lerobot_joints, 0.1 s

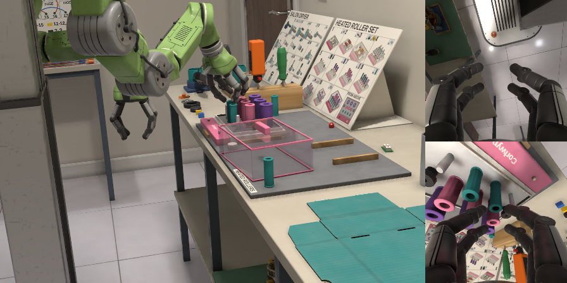R joints -54 -3 40 76 25 -104 -43, 419 212 890, 37 28 -88, -61 79 0, 26, tips 18 -22 146, 18 21 146, -18 21 147, -18 -21 147. L joints -14 -66 21 138 143 114 142, 140 183 821, 0 0 -100, -96 26 0, 40, tips 18 28 147, 18 -28 147, -18 -28 147, -18 28 147. Torso joints 721. Base. Camera 51 -1343 1245, 18 94 -29, 98 -21 -6
{"right_j1.pos": -53.9, "right_j2.pos": -2.8, "right_j3.pos": 40.1, "right_j4.pos": 75.6, "right_j5.pos": 25.0, "right_j6.pos": -103.8, "right_j7.pos": -42.6, "right_grip.pos": 21, "right_thumb_x.pos": 18.2, "right_thumb_y.pos": -21.7, "right_thumb_z.pos": 146.3, "right_index_x.pos": 18.4, "right_index_y.pos": 20.8, "right_index_z.pos": 146.3, "right_middle_x.pos": -18.4, "right_middle_y.pos": 21.4, "right_middle_z.pos": 146.6, "right_ring_x.pos": -18.4, "right_ring_y.pos": -21.4, "right_ring_z.pos": 146.6, "left_j1.pos": -14.5, "left_j2.pos": -65.7, "left_j3.pos": 21.2, "left_j4.pos": 137.5, "left_j5.pos": 142.7, "left_j6.pos": 113.7, "left_j7.pos": 141.7, "left_grip.pos": 32, "left_thumb_x.pos": 18.3, "left_thumb_y.pos": 28.4, "left_thumb_z.pos": 146.9, "left_index_x.pos": 18.4, "left_index_y.pos": -27.9, "left_index_z.pos": 147.1, "left_middle_x.pos": -18.4, "left_middle_y.pos": -27.8, "left_middle_z.pos": 146.6, "left_ring_x.pos": -18.4, "left_ring_y.pos": 28.1, "left_ring_z.pos": 146.7, "t1.pos": 721.0, "forward.pos": 0.0, "left.pos": 0.0, "turn_left.pos": 0.0}

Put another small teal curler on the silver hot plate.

{"right_j1.pos": -53.0, "right_j2.pos": 0.8, "right_j3.pos": 40.6, "right_j4.pos": 72.8, "right_j5.pos": 26.4, "right_j6.pos": -105.6, "right_j7.pos": -43.3, "right_grip.pos": 22, "right_thumb_x.pos": 18.2, "right_thumb_y.pos": -21.9, "right_thumb_z.pos": 146.5, "right_index_x.pos": 18.4, "right_index_y.pos": 21.2, "right_index_z.pos": 146.5, "right_middle_x.pos": -18.4, "right_middle_y.pos": 21.6, "right_middle_z.pos": 146.4, "right_ring_x.pos": -18.4, "right_ring_y.pos": -21.6, "right_ring_z.pos": 146.4, "left_j1.pos": -14.1, "left_j2.pos": -65.7, "left_j3.pos": 21.2, "left_j4.pos": 137.5, "left_j5.pos": 142.7, "left_j6.pos": 113.7, "left_j7.pos": 141.4, "left_grip.pos": 32, "left_thumb_x.pos": 18.3, "left_thumb_y.pos": 28.9, "left_thumb_z.pos": 146.8, "left_index_x.pos": 18.4, "left_index_y.pos": -28.7, "left_index_z.pos": 147.0, "left_middle_x.pos": -18.4, "left_middle_y.pos": -27.9, "left_middle_z.pos": 146.5, "left_ring_x.pos": -18.4, "left_ring_y.pos": 27.9, "left_ring_z.pos": 146.9, "t1.pos": 721.0, "forward.pos": 0.0, "left.pos": -0.1, "turn_left.pos": 0.0}
